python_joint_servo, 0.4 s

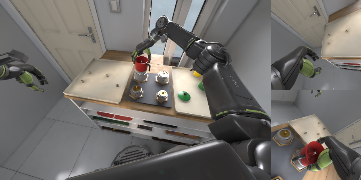R joints 92 28 -80 48 116 -82 -62, 609 -165 159, 0 0 -100, 14 99 0, 84, tips 16 -2 124, 23 96 125, 6 96 126, -10 43 56, -22 42 51. L joints 103 77 -83 121 73 -83 54, 446 335 204, 1 -1 -100, -99 -17 -1, 31, tips 16 -24 124, 23 -69 125, 6 -70 125, -10 -40 66, -21 -39 59. Torso joints 407. Base. Camera 99 -15 501, 62 -13 -77, -20 -98 0
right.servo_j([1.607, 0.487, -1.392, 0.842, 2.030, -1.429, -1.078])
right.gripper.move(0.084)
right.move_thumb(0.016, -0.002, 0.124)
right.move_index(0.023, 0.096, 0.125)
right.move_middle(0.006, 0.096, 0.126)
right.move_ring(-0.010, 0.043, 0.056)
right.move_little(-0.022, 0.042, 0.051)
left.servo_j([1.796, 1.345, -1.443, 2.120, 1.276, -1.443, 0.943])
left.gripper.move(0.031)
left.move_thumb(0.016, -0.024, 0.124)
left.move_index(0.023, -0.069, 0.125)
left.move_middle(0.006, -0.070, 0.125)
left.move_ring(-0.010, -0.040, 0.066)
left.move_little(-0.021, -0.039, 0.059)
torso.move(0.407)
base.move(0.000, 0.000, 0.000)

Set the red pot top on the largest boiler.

right.servo_j([1.588, 0.491, -1.389, 0.848, 2.022, -1.416, -1.085])
right.gripper.move(0.069)
right.move_thumb(0.016, 0.013, 0.125)
right.move_index(0.022, 0.086, 0.127)
right.move_middle(0.007, 0.091, 0.126)
right.move_ring(-0.011, 0.042, 0.056)
left.gripper.move(0.030)
left.move_thumb(0.015, -0.024, 0.124)
left.move_ring(-0.010, -0.040, 0.065)
